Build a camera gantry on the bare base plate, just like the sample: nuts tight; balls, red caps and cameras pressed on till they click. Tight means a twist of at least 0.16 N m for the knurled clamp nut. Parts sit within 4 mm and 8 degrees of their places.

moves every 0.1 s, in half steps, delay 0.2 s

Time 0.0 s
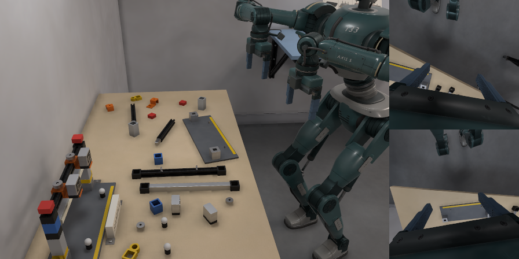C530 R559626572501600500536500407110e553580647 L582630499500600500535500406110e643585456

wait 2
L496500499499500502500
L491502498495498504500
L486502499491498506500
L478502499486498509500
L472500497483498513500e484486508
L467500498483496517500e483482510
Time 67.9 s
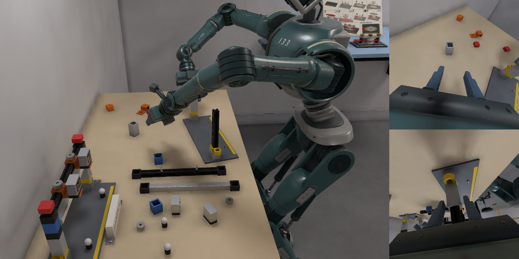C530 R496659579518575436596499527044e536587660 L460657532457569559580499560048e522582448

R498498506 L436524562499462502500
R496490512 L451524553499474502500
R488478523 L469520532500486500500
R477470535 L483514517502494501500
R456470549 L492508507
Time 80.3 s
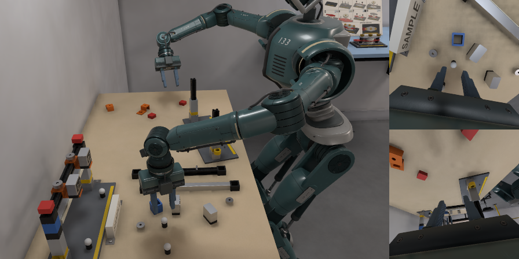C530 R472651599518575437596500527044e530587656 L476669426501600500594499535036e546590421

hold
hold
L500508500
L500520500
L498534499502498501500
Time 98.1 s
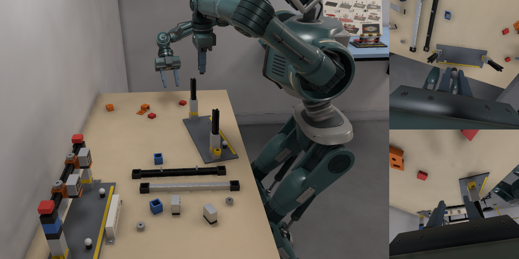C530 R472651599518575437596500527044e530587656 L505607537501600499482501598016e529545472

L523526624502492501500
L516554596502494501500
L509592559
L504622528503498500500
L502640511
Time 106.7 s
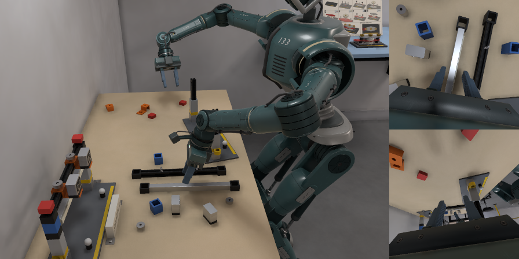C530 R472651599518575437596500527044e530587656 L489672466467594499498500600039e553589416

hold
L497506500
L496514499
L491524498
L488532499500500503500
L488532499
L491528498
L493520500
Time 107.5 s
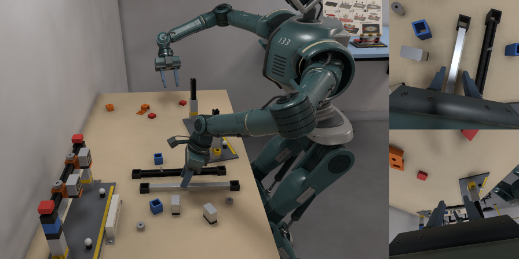C530 R472651599518575437596500527044e530587656 L487678466466594499498500600039e550592418

L496512499
hold
hold
L500500500500500500460
hold
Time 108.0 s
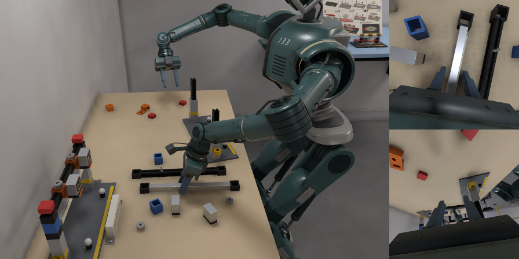C530 R472651599518575437596500527044e530587656 L486682466466594499498500600039e549593418

hold
hold
hold
hold
hold
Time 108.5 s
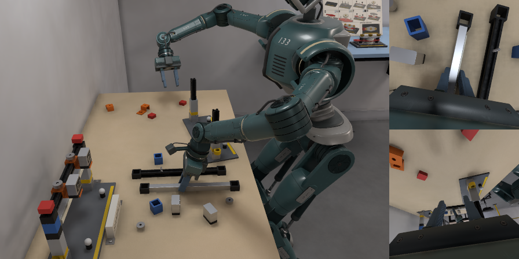C530 R472651599518575437596500527044e530587656 L486682466466594499498500600021e549593418

hold
R499500514 L500490500
R498500533 L499478504
R497500558 L494458515500504500500
R495500581 L487440528500510500500e494470505
R493500604e507506508 L476424549500520500500e477462518
R493500614 L469416569501528498500e465462527
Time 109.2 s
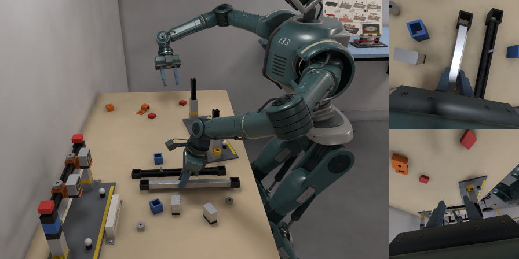C530 R471651606518575437596500527044e531587657 L486677467466594500499500600021e549591418

R493498607 L470414585500534500500e461460533
R495502594 L480418597500540500500e459460539
R496500566 L496420606500544500500
R497500540 L507424612500548500500
R500500517 L517428612500550500500
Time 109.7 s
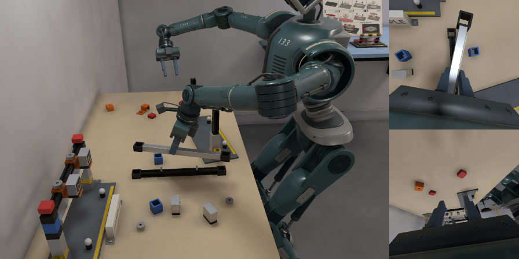C530 R469651635518575436596500527044e531591656 L479654489468594510530500595021e539579428

L523430614500550500500
R500500500 L524428615501552498500
L527430615501552498500e463470560
L534438612500550500500e465470564
L545448608500550500500e470474565
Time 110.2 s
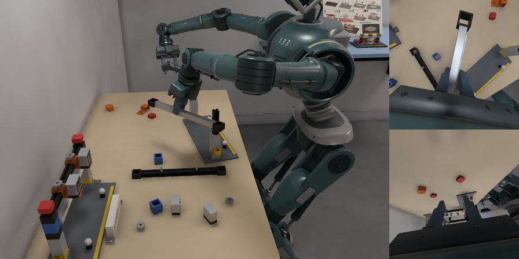C530 R469651639518575436596500527044e530591656 L484634520477594524571500571021e528571442

L562464598500548500500
R500500500 L571482585502544501500
L561500565502534501500
L545514543501522498500
L526520522501512498500
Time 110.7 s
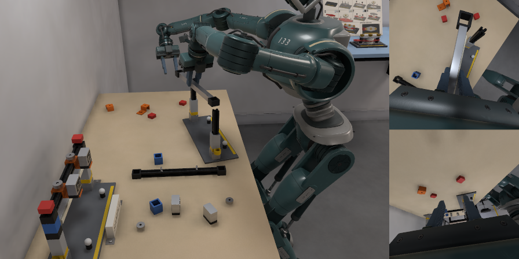C530 R469651639518575437596500527044e530591655 L499624546488594532594500534021e522567457

L511518508
L502510501
hold
hold
hold
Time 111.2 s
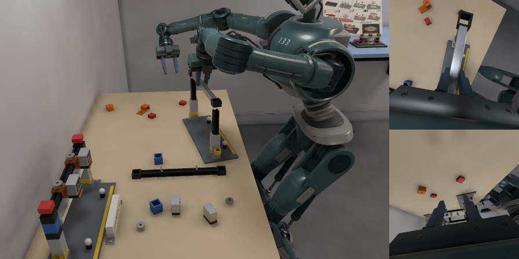C530 R469651639518575437596500527044e530591655 L503628550491594533596500526021e520569459

hold
L500500500
L501504498
L501508498497500500500
L500508497
L498508499
L501508498
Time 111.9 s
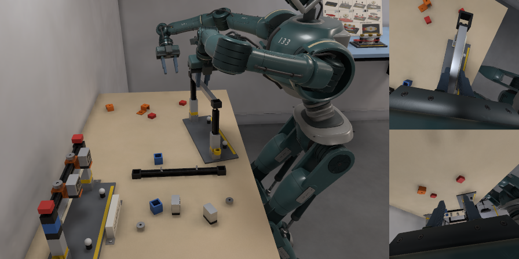C530 R469651639518575437596500527044e530591655 L503630550491594532596500527021e520569459

L501508498
L500508500
L500508500
L500508500
L501508498
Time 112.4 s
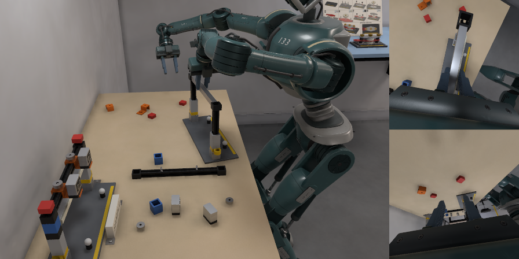C530 R469651639518575437596500527044e530591655 L503632550491594532596500527021e520570459

L501510498
L500510500
hold
hold
hold
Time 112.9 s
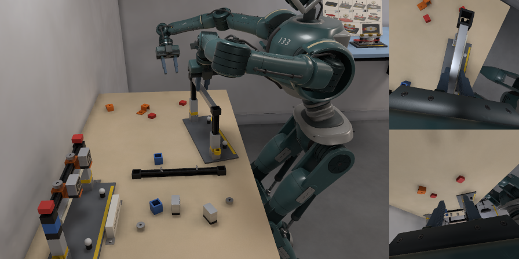C530 R469651639518575437596500527044e530591655 L503633550491594533596500527021e520571459

L500500500496502499500
L500496500494502498500
L500492500492500497500
L500490500491500498500
L499490502493502500500
L499490502494502498500
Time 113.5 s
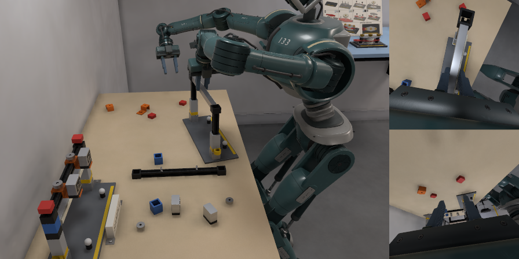C530 R469651639518575437596500527044e530591655 L503632550493596528597500526021e519569461

L500492500
L503496500
L504500501
L502504501
L500508500
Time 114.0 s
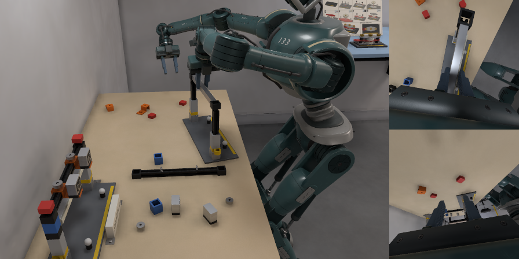C530 R469651639518575437596500527044e530591655 L504631550494596526597500525021e519568462

L500508500
L501510498
L501510498
L500508497496500499500
L498506499
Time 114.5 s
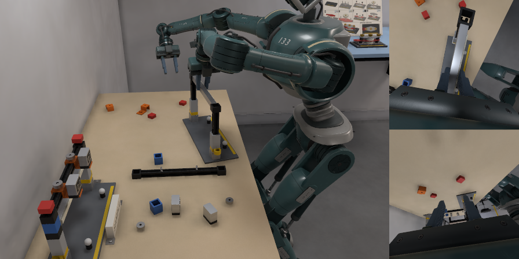C530 R469651639518575437596500527044e530591655 L504633550493596527597500525021e519570462

hold
L500502500
hold
L500498500
L500494500497500498500
L498490499494498498500
L498490499494498498500
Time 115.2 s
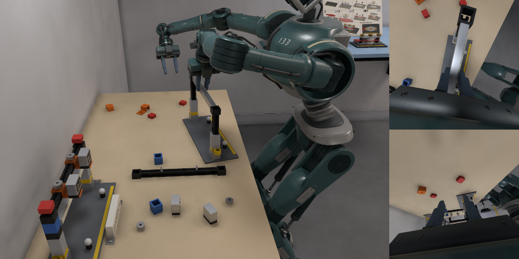C530 R469651639518575437596500527044e530591655 L504633550494596526597500525021e519569463

L500492500
hold
hold
hold
hold
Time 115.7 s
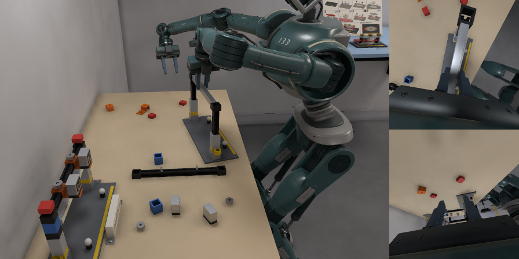C530 R469651639518575437596500527044e530591655 L504631550495597523597499526021e519568464

hold
L500500500498500499500
L500502500
L500504500497500498500
L500506500496500499500
L500506500496500499500
L500506500
L500506500497500498500
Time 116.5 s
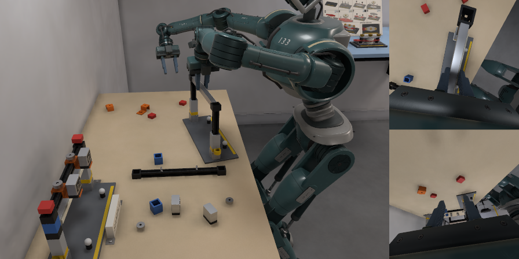C530 R469651639518575437596500527044e530591655 L503633550496598520597499526021e518568466

L500504500
L500502500497500500500
hold
hold
L500516500
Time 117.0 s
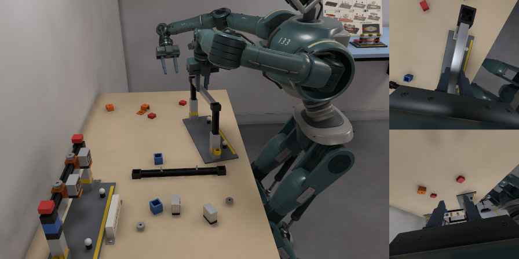C530 R469651639518575437596500527044e530591655 L503634550496598518597499526021e518568467

L502534501
L502558501e492520507
L500572500
L501568498
L501554498500502500500
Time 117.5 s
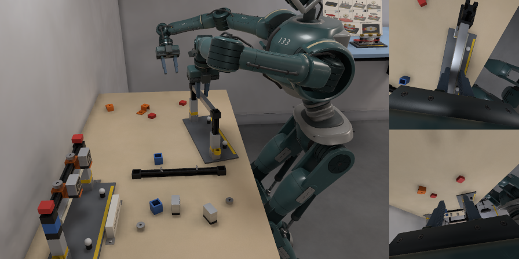C530 R469651639518575437596500527044e530591655 L504645550496598518597499526021e516573468

L502532501
L500516500
L500506500
hold
hold
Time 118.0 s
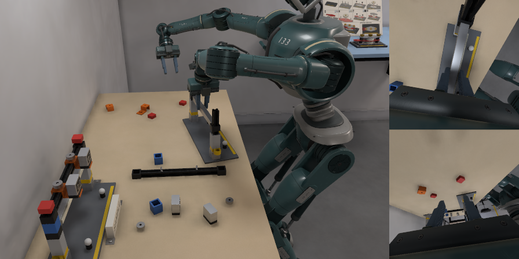C530 R469651639518575437596500527044e530591655 L504653550496598519597499525021e515578469

hold
L501502498497500498515
hold
L500500500
L500500500497500500500
hold
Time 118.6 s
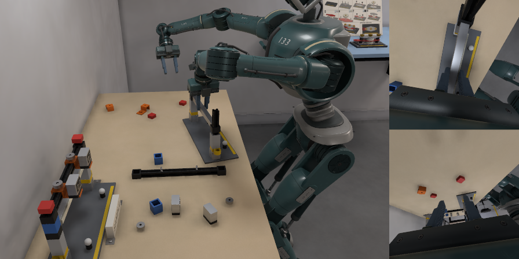C530 R469651639518575437596500527044e530591655 L504654550497598519597498525021e515578469

hold
L498494499
L500486497
L498474489
L495464474
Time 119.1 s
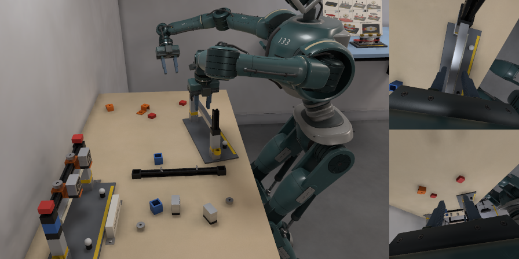C530 R469651639518575437596500527044e530591655 L504653550497598517597499525036e515577469

L487462450502502501500
L475466429
L461480414503504500512
L445502410503504500500
L432526410503504500500e524524441
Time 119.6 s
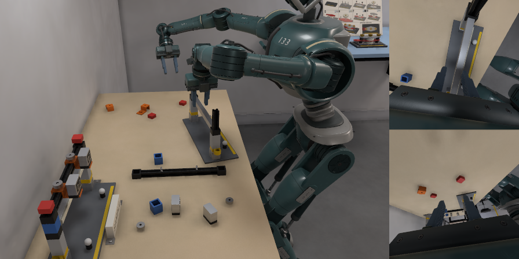C530 R469651639518575436596500527044e530591655 L500644537496598519597499524036e521574454

L426542415502504501500
L421550419502504501500
L418552419502506501500
L422552425503506502500
L427552434
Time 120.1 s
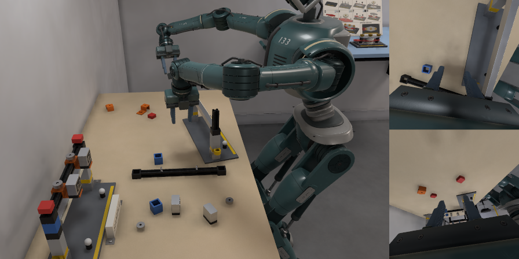C530 R469651639518575436596500527044e530591655 L481653514497598522598498520048e525584443

L441550449502502501500
L459546467
L478538486
L491526498
L496514502
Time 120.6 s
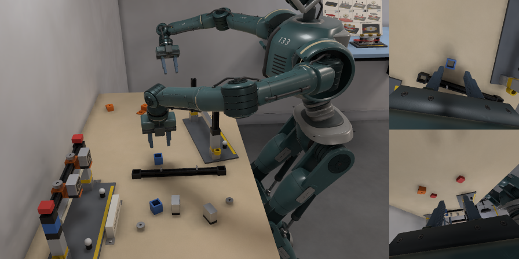C530 R469651639518575437596500527044e530591655 L465666500498597524599498517048e524593444

hold
hold
L502500501
hold
hold
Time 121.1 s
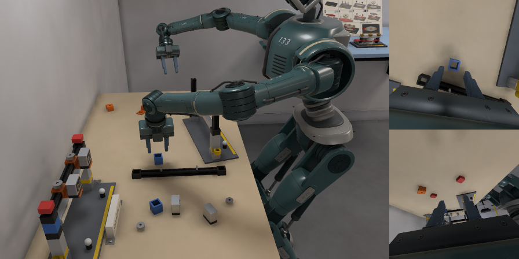C530 R469651639518575437596500527044e530591655 L465669500497597524599499517048e523594444

hold
L499508502502502501500
L498518506
L497530510502502501500
L498536513502502501500
L497536510
L498532509
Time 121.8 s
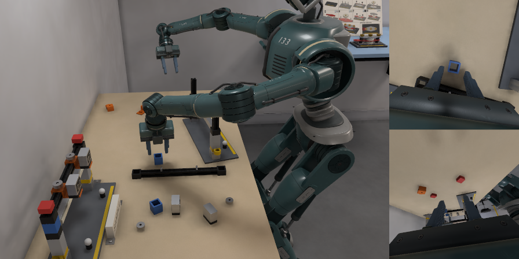C530 R469651639518575437596500527044e530591655 L464673502497597524599499516048e523596445

L498524506
L499516504
hold
hold
L500500500500500500460
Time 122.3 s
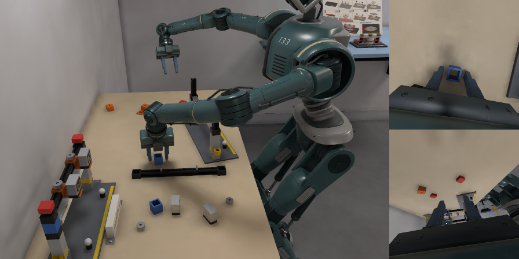C530 R469651639518575437596500527044e530591655 L464680504497597525599500515048e522601448

L500500500500500500460
L500500500500500500460
L500500500500500500464
hold
hold
